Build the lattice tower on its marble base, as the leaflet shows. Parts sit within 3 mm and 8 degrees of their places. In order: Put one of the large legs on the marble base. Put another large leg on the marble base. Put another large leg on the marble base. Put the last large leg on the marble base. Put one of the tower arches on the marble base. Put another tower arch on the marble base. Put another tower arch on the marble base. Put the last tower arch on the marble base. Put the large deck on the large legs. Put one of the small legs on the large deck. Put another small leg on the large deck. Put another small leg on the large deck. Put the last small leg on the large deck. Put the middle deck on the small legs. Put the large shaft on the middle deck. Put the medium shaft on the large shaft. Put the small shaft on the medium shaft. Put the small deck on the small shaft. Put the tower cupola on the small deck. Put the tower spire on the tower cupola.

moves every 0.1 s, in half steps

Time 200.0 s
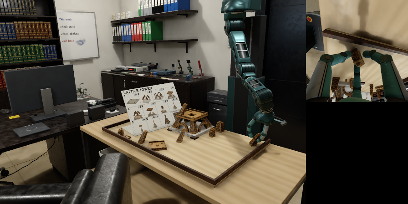C516 R630638533476597507414483452032t500476653i521512653m479512652e630557583

Rt500506500i495497500m504498500
Rt500506500i495497500m504498500
Rt500506500i495497500m504498500
Rt500503499i494497499m504498500
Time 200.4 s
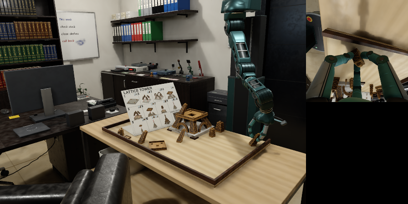C516 R630638533476597507414483452023t500482653i517510654m481511653e630557583

Rt500504498i494497497m505497498
Rt500510494i487493492m513492492
Rt500516492i480489488m520488488
Rt500516492i480489488m521488488
